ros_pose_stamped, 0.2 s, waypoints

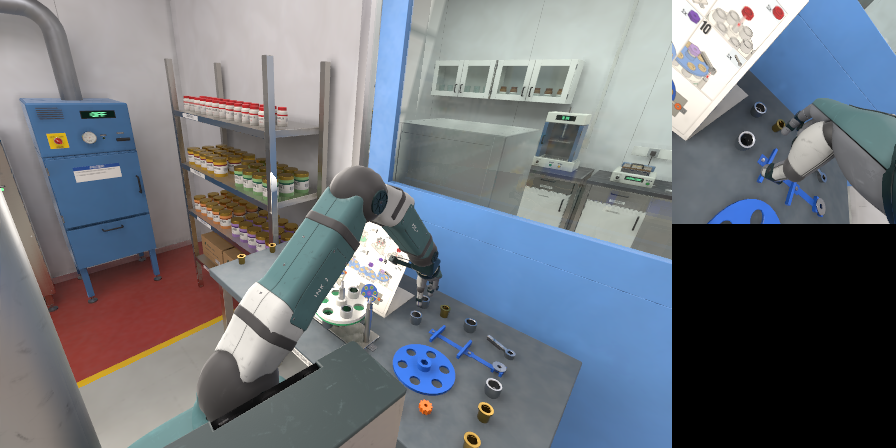R 171 -633 136, 0 0 -100, 16 -99 -1, 37, tips 16 11 125, 16 83 126, 6 44 74. Base. Camera -281 113 729, 71 -58 -40, -62 -78 5
pose: {position: {x: 0.1710, y: -0.6330, z: 0.1364}, orientation: {x: -0.997, y: -0.078, z: 0.002, w: 0.003}}
gripper: {position: 0.0371}
thumb: {thumb_x: 0.0156, thumb_y: 0.0110, thumb_z: 0.1245}
index: {index_x: 0.0157, index_y: 0.0826, index_z: 0.1259}
middle: {middle_x: 0.0059, middle_y: 0.0435, middle_z: 0.0744}
base: {forward: 0.0000, left: 0.0000, turn_left: 0.000}

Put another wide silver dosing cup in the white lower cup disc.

pose: {position: {x: 0.1994, y: -0.6525, z: 0.0852}, orientation: {x: -0.995, y: -0.095, z: -0.002, w: 0.001}}
gripper: {position: 0.0373}
thumb: {thumb_x: 0.0156, thumb_y: 0.0111, thumb_z: 0.1245}
index: {index_x: 0.0158, index_y: 0.0828, index_z: 0.1259}
middle: {middle_x: 0.0060, middle_y: 0.0435, middle_z: 0.0744}
